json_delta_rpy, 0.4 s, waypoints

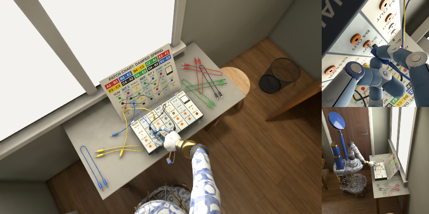R 454 -210 78, 76 31 -57, 53 22 82, 17, tips 0 28 102, 10 5 145, -9 6 145. Base. Camera 264 -94 995, 30 -22 -93, -58 -82 1

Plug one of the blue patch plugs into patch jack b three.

{"arm": {"position": {"x": 0.9, "y": 0.5, "z": -0.2}, "rotation": {"roll": 0.0, "pitch": 0.2, "yaw": 0.0}, "grip": 0.10, "thumb": {"thumb_x": 0.0, "thumb_y": -0.1, "thumb_z": -1.2}, "index": {"index_x": -17.7, "index_y": -3.2, "index_z": -9.5}, "middle": {"middle_x": 17.0, "middle_y": -5.2, "middle_z": -9.6}}}
